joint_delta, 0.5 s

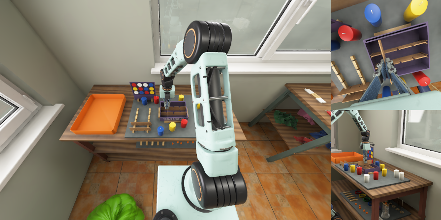R joints -6 43 10 97 -11 41 22, 534 122 97, -1 -1 -100, 0 -100 1, 2. Torso joints 346. Base. Head 0 52. Camera -4 135 736, 62 0 -78, 0 -100 0

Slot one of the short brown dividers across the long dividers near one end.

R493540490497494461505498
